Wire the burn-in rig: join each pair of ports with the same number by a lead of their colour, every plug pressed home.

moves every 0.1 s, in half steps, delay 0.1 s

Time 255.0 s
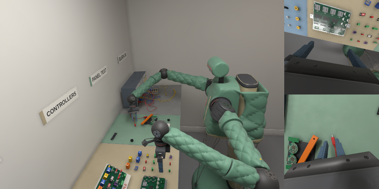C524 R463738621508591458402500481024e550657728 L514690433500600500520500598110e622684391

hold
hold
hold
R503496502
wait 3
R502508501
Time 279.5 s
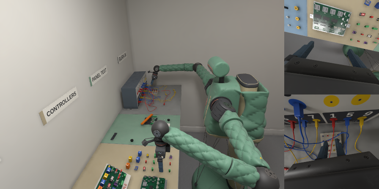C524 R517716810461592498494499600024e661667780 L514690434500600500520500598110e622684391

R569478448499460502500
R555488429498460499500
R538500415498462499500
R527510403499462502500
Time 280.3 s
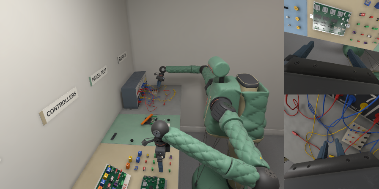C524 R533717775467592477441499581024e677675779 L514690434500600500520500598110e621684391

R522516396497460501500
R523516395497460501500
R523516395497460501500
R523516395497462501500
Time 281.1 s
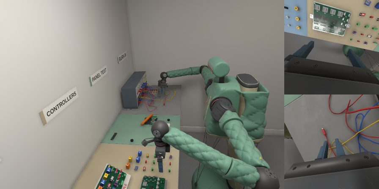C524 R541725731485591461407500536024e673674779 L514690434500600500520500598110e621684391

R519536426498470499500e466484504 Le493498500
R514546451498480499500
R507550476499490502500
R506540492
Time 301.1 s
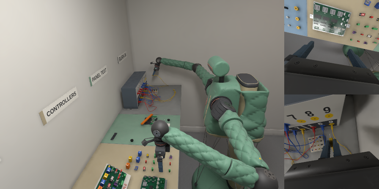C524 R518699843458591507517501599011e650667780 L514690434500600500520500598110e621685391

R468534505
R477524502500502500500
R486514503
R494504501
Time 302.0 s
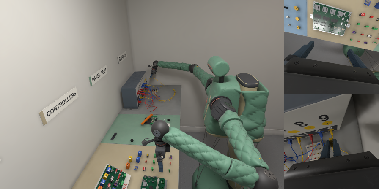C524 R511708844458590509521500598011e645668780 L514690434500600500520500598110e621686391

R496496499
R487496501
R479496503
R472496505
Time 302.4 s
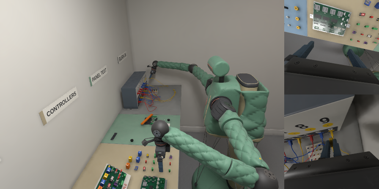C524 R508708845458590508520500598011e641667779 L514690434500600500520500598110e621685391

R472494503e460492492
R480494501e468492493
R490494500502500501500e479494495
R493496500
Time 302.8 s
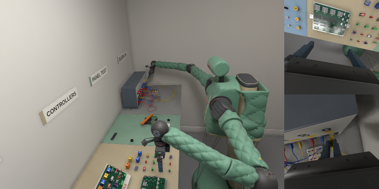C524 R503708846458590509521500598011e636666778 L514690434500600500520500598110e621685391

R493496500
R493498500
R494496501
R497496501
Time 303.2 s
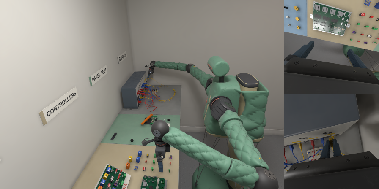C524 R501708846458590509520500598011e634666778 L514690434500600500520500598110e621685391

hold
hold
R492496502
R483498503501500503500
R479498503501500506500
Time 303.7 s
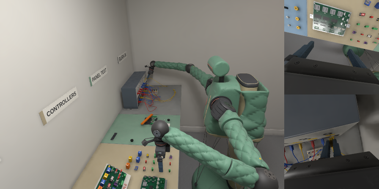C524 R500708846458590508520500598011e632666778 L514690434500600500520500598110e621685391

R479500503502500508500
R483500503
hold
R496498502503502502500
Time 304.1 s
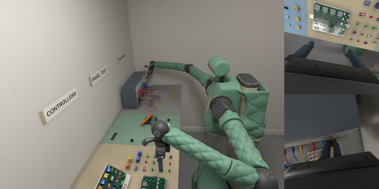C524 R499708846457590508520501598011e630666777 L514690434500600500520500598110e621685391

R504496501501502498500
R507496500501500498500
hold
hold
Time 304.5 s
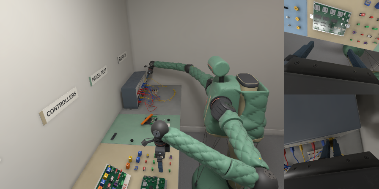C524 R499708846458590509520500598011e631666778 L513690434500600500520500598110e621685391

R501496498500500500513
hold
hold
R504496498
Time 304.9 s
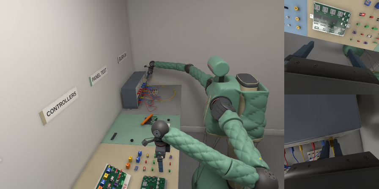C524 R499708846458590509520500598024e631666778 L514690434500600500520500598110e621685391

R507488497
R514474497
R527460492500502500500
R543450486500508500500
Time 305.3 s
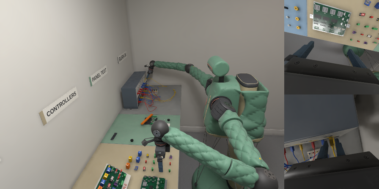C524 R501705846458590509521500598024e634665778 L514690434500600500520500598110e621686391

R565454479500516500500
R584468472500524500500
R596484468500530500500
R604494464500534500500
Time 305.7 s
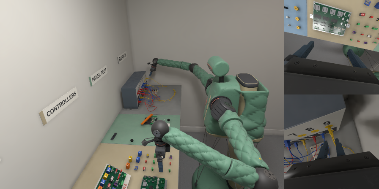C524 R515697842460590515534499594024e654667780 L514690434500600500520500598110e621686391

R605504462497536501500
R604514464497538501500
R603526468498538499500
R602536470498538499500
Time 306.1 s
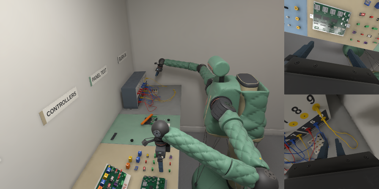C524 R537699834465590525558500581024e676672779 L514690434500600500520500598110e621685391

R599546471498538499500e581530484 Le494498501
R600552473500538500500
R597554474500538500500
R597556474498538499500
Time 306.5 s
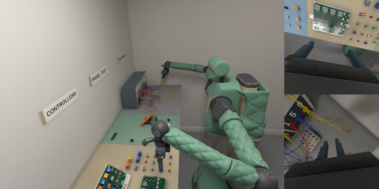C524 R558709828473590534578500562024e695679774 L514690434500600500520500598110e621685391

R594552475498536499500e563520478
R594554475498536499500e566524474
R588556477498532499500
R574558480500528500500
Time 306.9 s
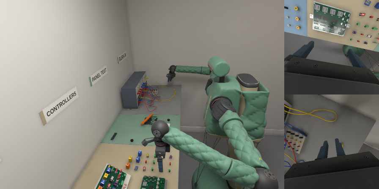C524 R578721823483590539592500539024e710683768 L514690434500600500520500598110e621685391

R551560486500518500500
R527558492498510499500
R512544496
R504530498500502500500e500504500
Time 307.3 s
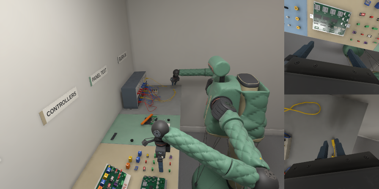C524 R587734821488591541596500528024e715683766 L514690434500600500520500598110e621685391

R503516499
hold
hold
hold
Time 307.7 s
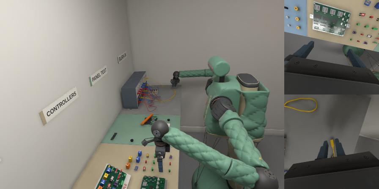C524 R587738821489590541596500527024e715684766 L514690434500600500520500598110e621685391

R501498498
hold
hold
R501498498
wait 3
R501510496500502500500
R500522493500506500500
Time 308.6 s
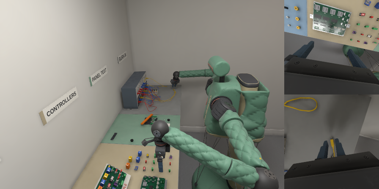C524 R587739820489591541596500527024e715684766 L514690434500600500520500598110e621685391

R500530493500506500500
R499530494500504500500
R501528496
R499524497500502500500
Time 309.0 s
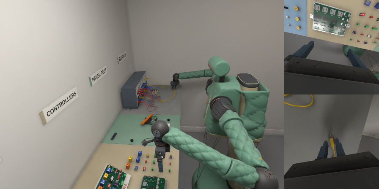C524 R587745819490591541597500523024e714683767 L514690434500600500520500598110e621685391

R501518498e493506503
R501512498
R503506499
hold
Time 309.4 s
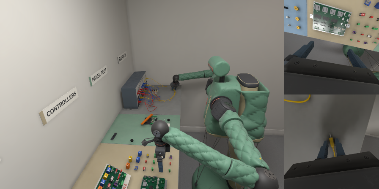C524 R587749819491591541597500523024e713684767 L514690434500600500520500598110e621685391

hold
R501498498500500500476
hold
hold
hold
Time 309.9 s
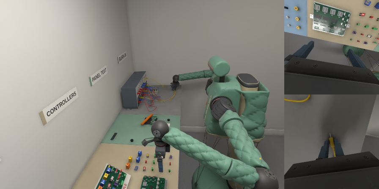C524 R587749819491591541597499523011e713683767 L514690434500600500520500598110e621685391

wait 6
R502496501
hold
R503496499
hold
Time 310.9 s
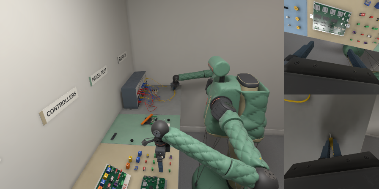C524 R587749819491591541597500523011e713683767 L514690434500600500520500598110e621685391

hold
R502482501
R501462498
R499436497500498500500
R499416494500494500500
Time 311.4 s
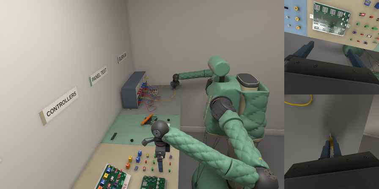C524 R587742819491591541597500523011e714683767 L514690434500600500520500598110e621685391

R495404489500490500500e500504500
R491400484500484500500e500506500
R486396478500476500500e493506503
R482396473500470500500e492500504 Le500492500
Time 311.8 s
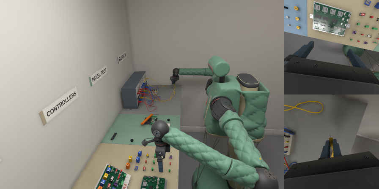C524 R584721816485591540594500535011e715684766 L514690434500600500520500598110e621685391

R473398472500466500500e486498507
R461398476500464500500e471492514
R442418490500464500500e447486525
R421432502500462500500
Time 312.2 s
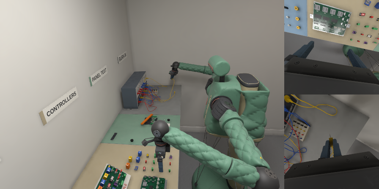C524 R576701812476591535582500557011e709683769 L514690434500600500520500598110e621685391

R406448514500462500500
R401458522502464501500
R401468525502466501500
R398466525501466503500
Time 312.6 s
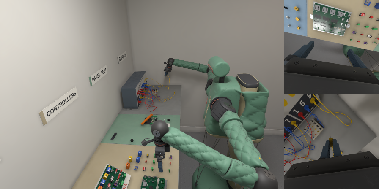C524 R555693816468591527563500577011e691677775 L513690434500600500520500598110e620685391

R398470525501466503500
R400482527502466501500
R399500528502464501500e402470513
R401518529500464500500e402470509
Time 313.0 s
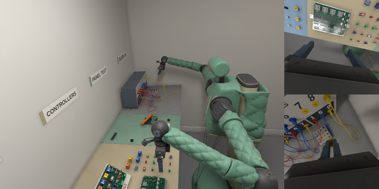C524 R533689822461591517541500591011e672671779 L514690434500600500520500598110e621685391

R412534530500468500500e416476503
R424546526502474501500
R441546520502482501500
R449544514502490501500
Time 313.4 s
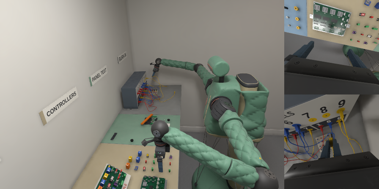C524 R516699827459591509522500597011e656668780 L514690434500600500520500598110e621685391

R462538510502496501500
R469532506
R478524504
R486514503
